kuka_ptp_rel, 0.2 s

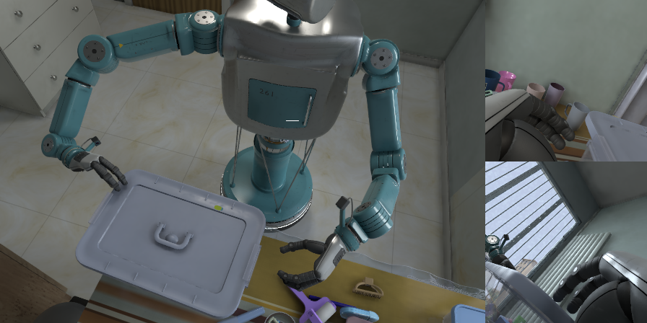R joints 95 69 -124 63 -148 -82 -127, 522 -375 944, 37 78 -50, 21 45 87, 34, tips 16 22 124, 27 70 125, 3 71 124. L joints 48 22 -21 91 62 -52 48, 642 82 963, 6 -91 -41, -100 -7 0, 41, tips 15 -18 124, 21 -74 125, 4 -75 125. Torso joints 235. Camera 918 17 1752, -55 -9 -83, -20 98 3

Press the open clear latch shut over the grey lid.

R: PTP_REL {A1 -0.48, A2 0.04, A3 0.36, A4 -4.56, A5 -0.33, A6 -3.90, A7 2.26}
R: GRIP(59.5)
R: SET_thumb({thumb_x -0.1, thumb_y -5.2, thumb_z 0.1})
R: SET_index({index_x -3.0, index_y 6.1, index_z 0.0})
R: SET_middle({middle_x 0.4, middle_y 4.2, middle_z 0.1})
L: PTP_REL {A1 0.08, A2 2.88, A3 1.02, A4 5.29, A5 -2.76, A6 -3.67, A7 5.30}
L: GRIP(42.2)
